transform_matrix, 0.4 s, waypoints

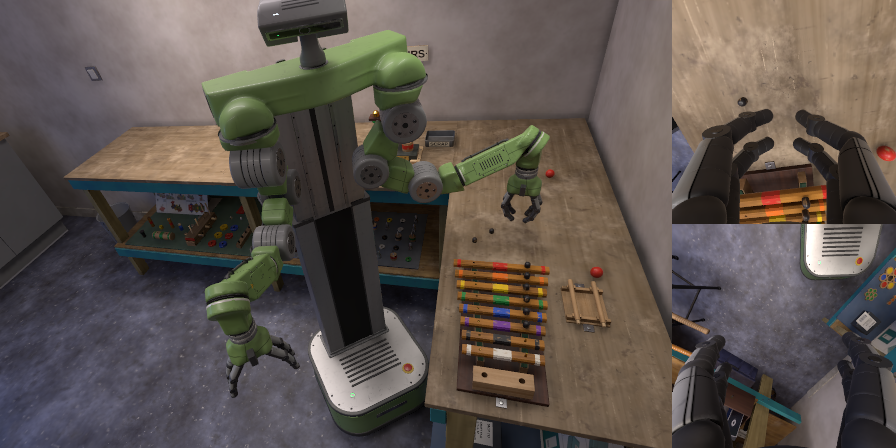R 387 -360 145, 0 0 -100, 0 100 0, 126, tips 18 -74 147, 18 74 147, -18 74 147, -18 -74 147. L 213 521 100, 2 -1 -100, 75 66 1, 24, tips 18 20 147, 18 -20 147, -18 -19 146, -18 19 146. Base. Camera 963 -277 955, -75 21 -62, 38 91 -15
right matrix: -1.000 0.000 -0.002 0.387 0.000 1.000 0.000 -0.360 0.002 0.000 -1.000 0.145; gripper: 0.126; thumb: 0.018 -0.074 0.147; index: 0.018 0.074 0.147; middle: -0.018 0.074 0.147; ring: -0.018 -0.074 0.147
left matrix: -0.656 0.755 0.016 0.213 0.755 0.656 -0.007 0.521 -0.016 0.007 -1.000 0.100; gripper: 0.024; thumb: 0.018 0.020 0.147; index: 0.018 -0.020 0.147; middle: -0.018 -0.019 0.146; ring: -0.018 0.019 0.146
base: 0.000 0.000 0.000

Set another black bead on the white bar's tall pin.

right matrix: -1.000 0.000 -0.002 0.387 0.000 1.000 0.000 -0.361 0.002 0.000 -1.000 0.145
left matrix: -0.801 0.598 0.006 0.169 0.598 0.801 -0.002 0.450 -0.006 0.002 -1.000 0.069; index: 0.018 -0.021 0.146; middle: -0.018 -0.020 0.146; ring: -0.018 0.020 0.146
